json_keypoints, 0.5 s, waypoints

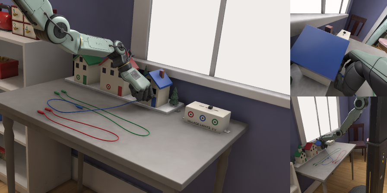R 761 58 819, 26 17 -95, 28 -95 -9, 0, tips 21 44 129, 28 69 130, 8 54 76, -14 52 68. Base. Camera -140 -1082 1347, 59 73 -33, 79 -60 9
{"arm": {"points": [729.8, 37.4, 933.5, 758.0, 67.5, 820.3, 763.7, 48.4, 818.4], "thumb": [21.0, 44.0, 129.0], "index": [27.6, 68.6, 130.4], "middle": [8.0, 53.9, 76.1], "ring": [-13.6, 51.6, 67.9]}, "base": [0.0, 0.0, 0.000]}

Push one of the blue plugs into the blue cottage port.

{"arm": {"points": [739.5, 42.9, 934.5, 767.8, 73.0, 821.4, 773.5, 54.0, 819.5], "thumb": [26.2, 67.6, 114.5], "index": [28.7, 47.1, 115.9], "middle": [7.9, 53.9, 76.0], "ring": [-14.0, 52.1, 68.2]}, "base": [-0.1, 0.0, 0.000]}
